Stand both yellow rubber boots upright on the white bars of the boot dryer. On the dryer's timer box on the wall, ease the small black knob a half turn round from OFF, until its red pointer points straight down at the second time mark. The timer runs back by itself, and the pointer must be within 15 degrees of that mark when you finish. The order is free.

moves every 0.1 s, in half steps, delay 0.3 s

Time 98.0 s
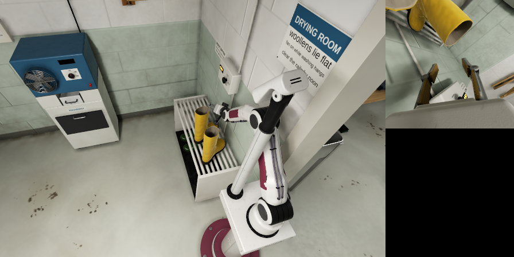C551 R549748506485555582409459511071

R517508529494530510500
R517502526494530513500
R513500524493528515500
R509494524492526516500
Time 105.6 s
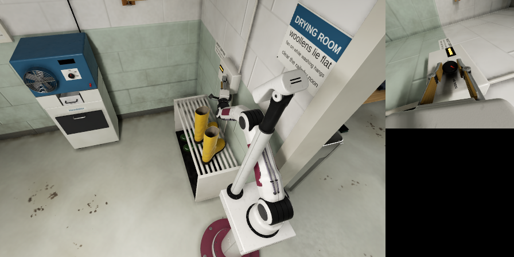C551 R560717535509481598506402480042

R502504501520502505500
hold
R503504499
hold
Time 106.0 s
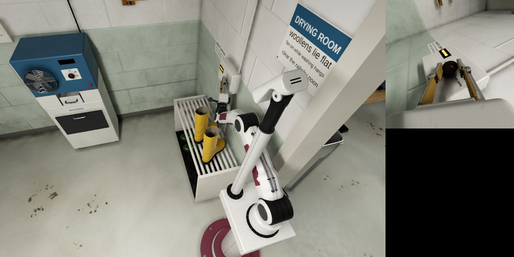C551 R560717535510463592510408462042

hold
R503504499500500500523
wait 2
R500498500502502501500
hold
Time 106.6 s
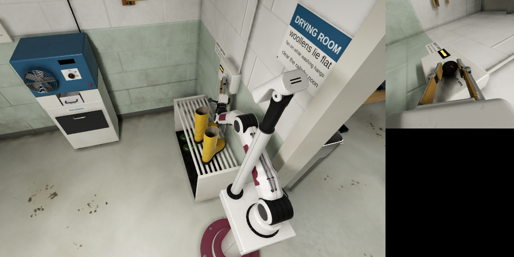C551 R560717535510462592511408461043

R500498500494502499500
R500498500484500495500
R500496500472500492500
R500496500464500490500
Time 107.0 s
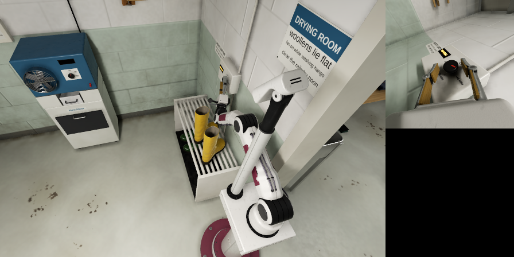C551 R560718535511462592511408461066

R501496498458500489500
R501498498456500488500
R500498500453500488500
R500498500453500488500
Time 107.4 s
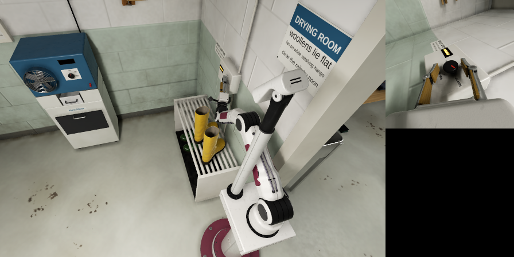C551 R560717535509477597506403476065

R500496500453500488500
R500496500453500488500
R500496500458500489500
R498496499461500491500
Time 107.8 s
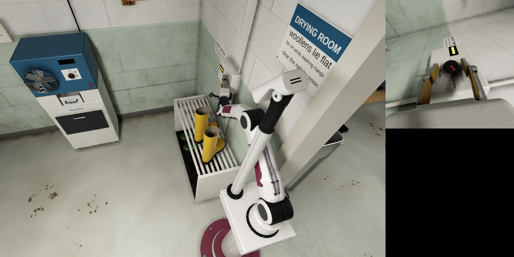C551 R561717535509503600499400503065

R498498499467500492500
R497496501474498493500
R500498500475500494500
R500498500480500495500
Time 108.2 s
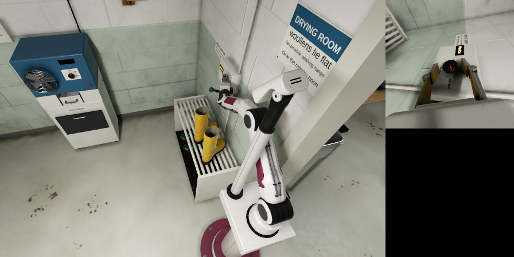C551 R561716535510526596493404527065

R500500500480500495500
R498500499480500495500
R502500501480500495500
R500500500480500495500
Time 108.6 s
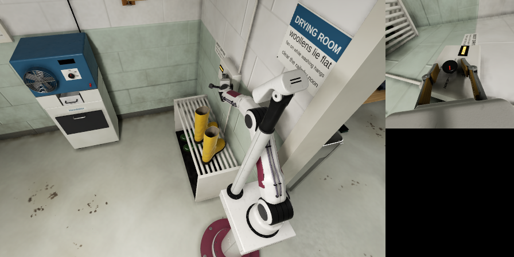C551 R561716535511539591489409540065

R500500500480500495500
R498500499476500493500
R499500502472500492500
R499502502469498493500
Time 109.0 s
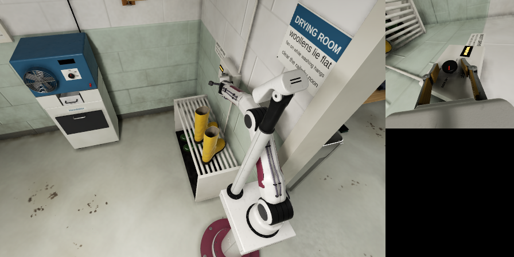C551 R561715535513549586487415550065

R499500502469498493500
R497500501474498493500
R497502498481498496500
R497502498
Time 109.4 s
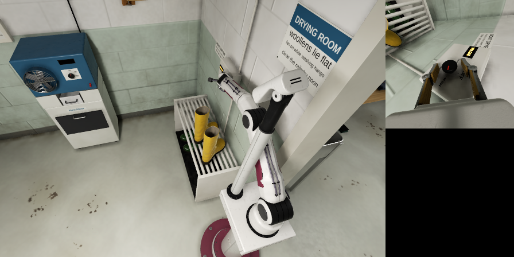C551 R561715535515562577483424563065

hold
R500500500500500500460
R500498500500500500460
R500498500500500500460
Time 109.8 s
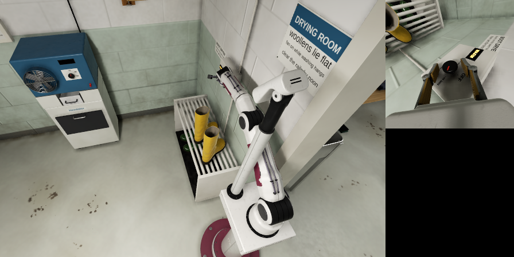C551 R560715535516569571481432571065

hold
R500500500500500500460
R500502500500500500490
R500502500500500500490
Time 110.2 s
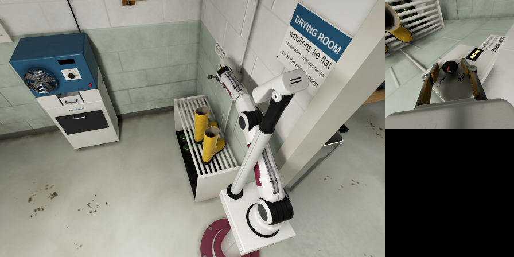C551 R560715535516569571481432571047

R500502500500500500490
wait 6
R502500501509502501500
R502502501517502503500
R503502499525502506500
R503502499528500508500
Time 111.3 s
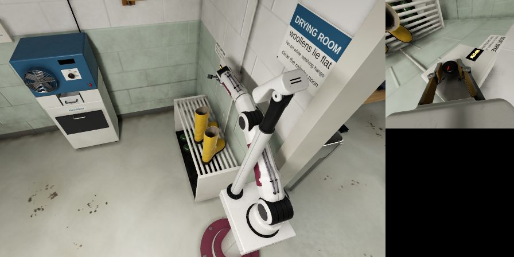C551 R560715535516568571481431570042

R503502499528498508500
R503502499526498507500
R504502500524498507500
R503502499522500506500
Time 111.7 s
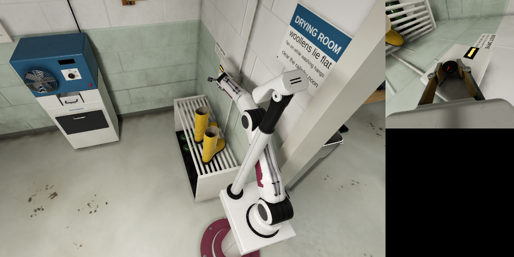C551 R560715535514557581485420558042

R504502500520500505500
R503502499519500504500
R504502500517500503500
R503502499517500503500
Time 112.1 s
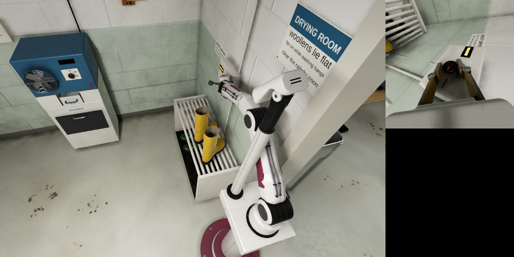C551 R560716535512545588488412546042

R503502499519500504500
R503504499522500506500
R504504500525500506500
R504504500529500506500
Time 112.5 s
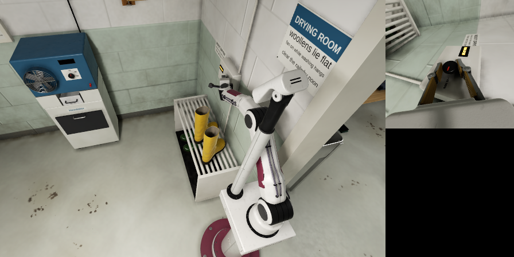C551 R560716535510536593490408537042

R504504500534500509500
R504504500540502510500
R504506500543502510500
R504506500545502511500
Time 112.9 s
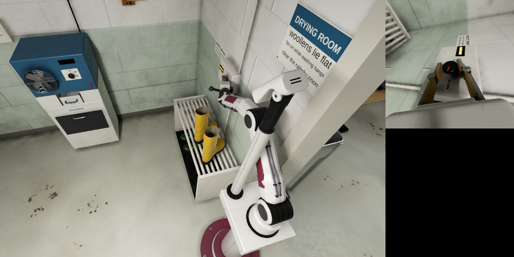C551 R560716535509520598495402521042

R503506499545500511500
R503506499545500511500
R503506502544502512500
R503506502542502511500
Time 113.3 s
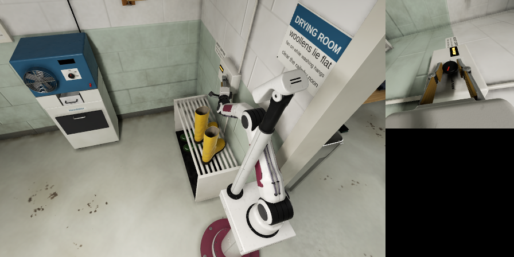C551 R560716535508494600502400494042

R502506501538502511500
R502506501530502509500
R503504499520502505500
hold
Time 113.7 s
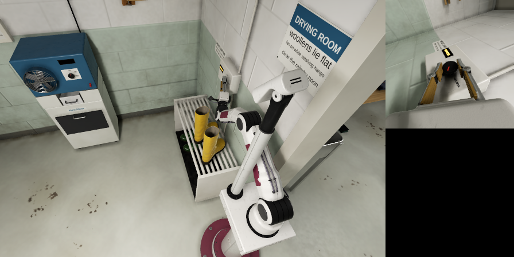C551 R560717535509470595509405469042

hold
hold
R503504499500502500523
hold
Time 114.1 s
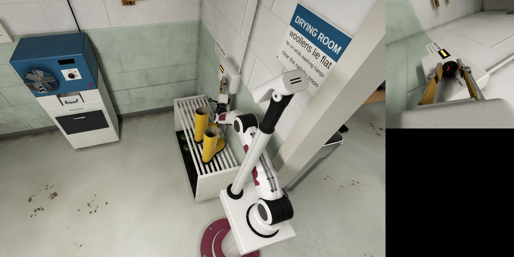C551 R560717535510462592511408461042

hold
hold
hold
hold
hold
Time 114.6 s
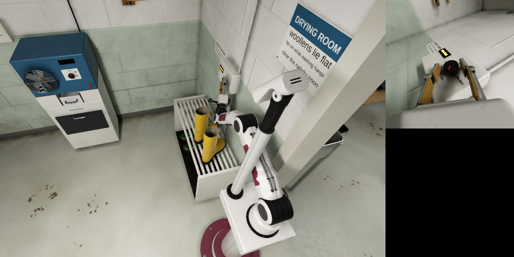C551 R560718535511462592511408461066

R500498500492500498500
R500498500484500495500
R502496501472500492500
R502498501464500490500
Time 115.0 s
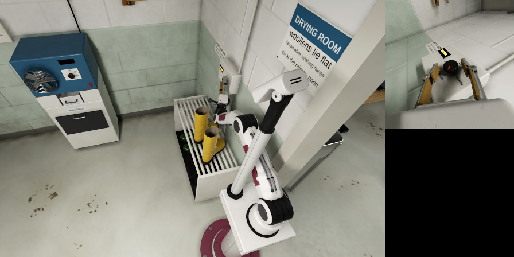C551 R560718535511463592510408462066

R500496500458500489500
R500496500453500488500
R500496500452500487500
R501496498452500487500
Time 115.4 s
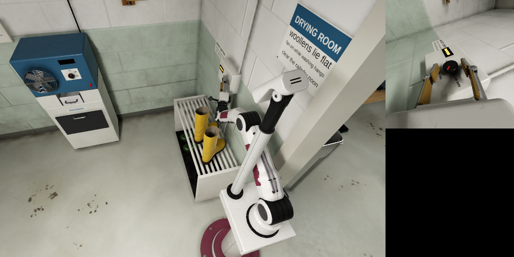C551 R561717535509480598505402480066

R501498498452500487500
R501496498453500488500
R498496499457500490500
R498496499463500492500
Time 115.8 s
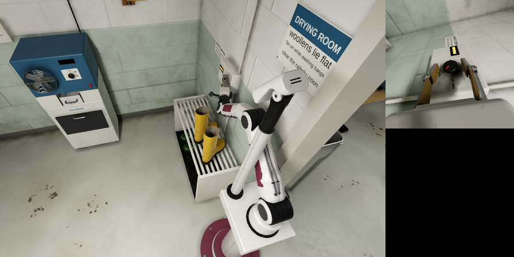C551 R561717535509507599497400508066

R497498501469500493500
R497498501474498493500
R500500500475500494500
R500500500478500494500
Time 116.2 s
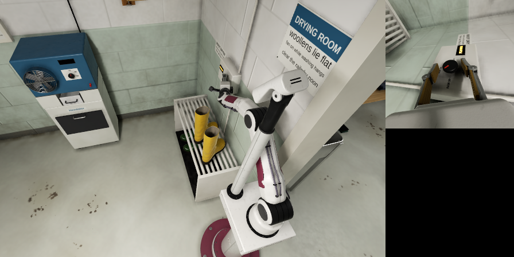C551 R561716535511529595492405530066

R500500500480500495500
R498500499481500496500
R500498500480500495500
R500500500480500495500
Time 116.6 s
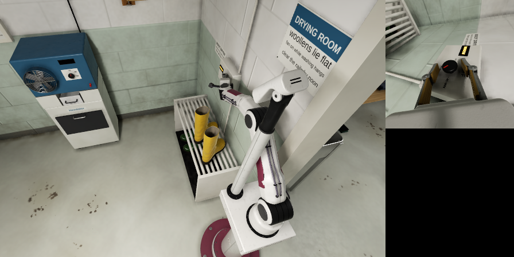C551 R561716535512541590489410542066

R499500502478498494500
R500500500475498494500
R500500500474500493500
R498500499475500494500
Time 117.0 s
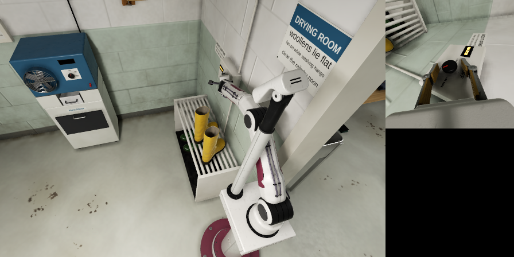C551 R561715535513551585486416553066

R496502500483500494500
hold
hold
R500500500500500500460
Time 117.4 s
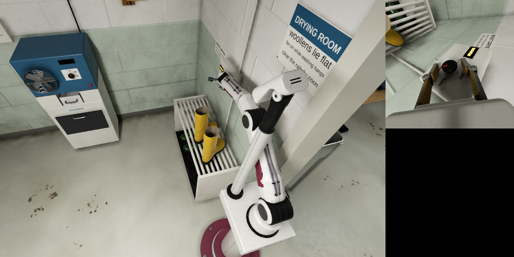C551 R561715535515562577483425564066

R500500500500500500460
R500500500500500500460
hold
R500500500
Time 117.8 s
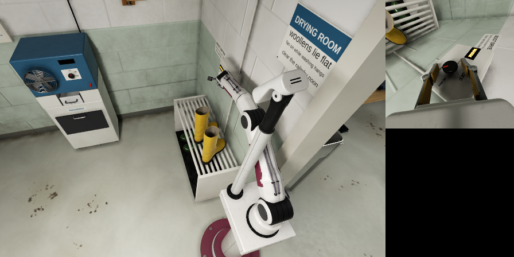C551 R560715535515563576482426565066

R500500500500500500460
R500500500500500500490
R500500500500500500490
R500500500500500500490
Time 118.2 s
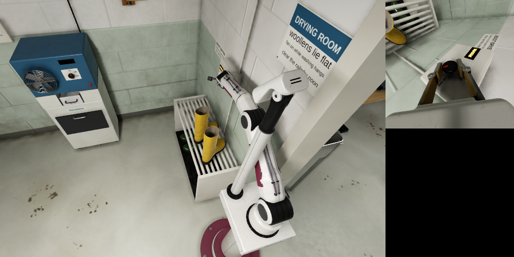C551 R560715535515563576482426565042

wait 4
R503500499508500502500
R503500499516500505500
R503500499522500506500
R503500499524500507500
R503500499524500507500
R503500499522500506500
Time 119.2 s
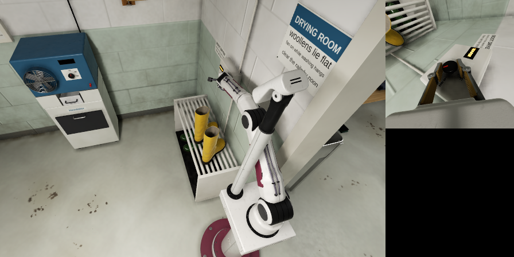C551 R560715535514557581484421559042

R503500499520500505500
R503502499519498504500
R504502498519500504500
R503502499519500504500
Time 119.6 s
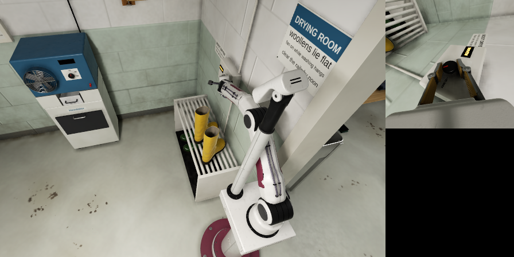C551 R560716535512546588487413548042

R505502499520500505500
R504502498520500505500
R504502498524500507500
R504502498528500508500
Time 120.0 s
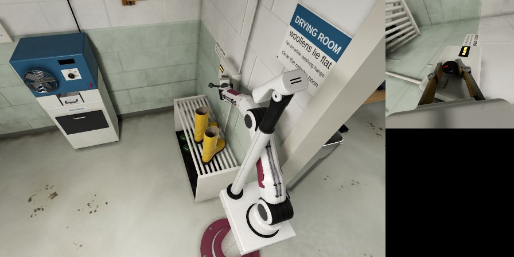C551 R560716535511536593490408537042

R504504498534500509500
R503504499539500509500
R503504499542502511500
R503504499547502512500
